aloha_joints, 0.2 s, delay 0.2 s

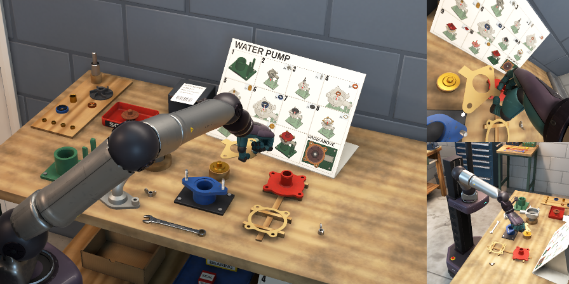R joints 53 47 58 78 -52 39 16, 672 -175 118, 3 -5 -100, 100 -7 3, 8, tips 18 29 107, 18 62 108, 6 43 71, -10 40 63, -21 40 56. Torso joints 599. Base. Camera -594 -1039 1187, 65 51 -56, 63 -78 2
[0.933, 0.815, 1.018, 1.367, -0.916, 0.679, 0.279, 0.08, 0.018, 0.029, 0.107, 0.018, 0.062, 0.108, 0.006, 0.043, 0.071, -0.010, 0.040, 0.063, -0.021, 0.040, 0.056, 0.599, 0.000, 0.000, 0.000]

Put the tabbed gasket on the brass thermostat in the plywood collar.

[0.917, 0.850, 0.946, 1.411, -0.960, 0.583, 0.317, 0.07, 0.018, 0.030, 0.106, 0.018, 0.060, 0.108, 0.006, 0.043, 0.071, -0.010, 0.041, 0.063, -0.021, 0.040, 0.057, 0.599, 0.000, 0.000, 0.000]
